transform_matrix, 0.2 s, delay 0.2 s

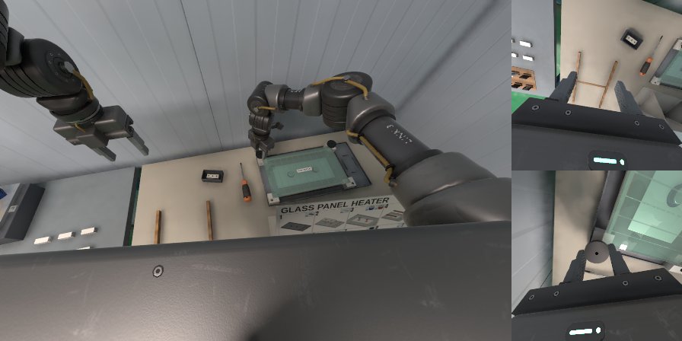R 567 -55 916, 0 0 -100, -79 -62 0, 41. L 389 304 1199, 0 0 -100, 16 -99 0, 70. Base. Camera 116 -3 1552, 49 -3 -87, -6 -100 0
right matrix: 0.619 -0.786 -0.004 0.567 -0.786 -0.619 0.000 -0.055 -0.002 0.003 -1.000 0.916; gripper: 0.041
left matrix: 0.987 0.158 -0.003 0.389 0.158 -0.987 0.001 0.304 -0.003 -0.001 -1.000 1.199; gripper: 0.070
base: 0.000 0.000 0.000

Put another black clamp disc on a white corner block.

right matrix: 0.619 -0.786 -0.001 0.567 -0.786 -0.619 0.000 -0.054 -0.001 0.001 -1.000 0.912; gripper: 0.031
left matrix: 0.987 0.158 -0.003 0.389 0.158 -0.987 0.001 0.303 -0.003 -0.002 -1.000 1.199
